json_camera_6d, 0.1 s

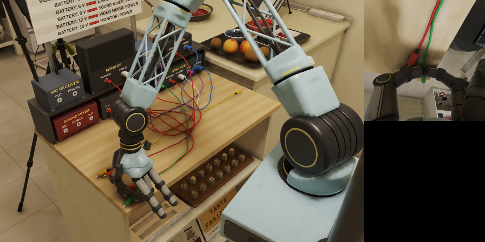R -149 234 1091, -3 89 45, 88 24 -42, 2, tips 0 -15 158, 30 125 157, 0 10 160, -30 123 158. Camera 832, 0 -81 -59
{"arm": {"position": [-0.149, 0.234, 1.091], "rotation": [0.482, -0.386, 0.787, 0.876, 0.240, -0.419], "gripper": 0.002, "thumb": [0.000, -0.015, 0.158], "index": [0.030, 0.125, 0.157], "middle": [0.000, 0.010, 0.160], "ring": [-0.030, 0.123, 0.158]}}

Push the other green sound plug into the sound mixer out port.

{"arm": {"position": [-0.148, 0.236, 1.092], "rotation": [0.483, -0.385, 0.787, 0.875, 0.238, -0.421], "gripper": 0.000, "thumb": [0.000, -0.012, 0.155], "index": [0.030, 0.121, 0.160], "middle": [0.000, 0.004, 0.155], "ring": [-0.030, 0.121, 0.160]}}
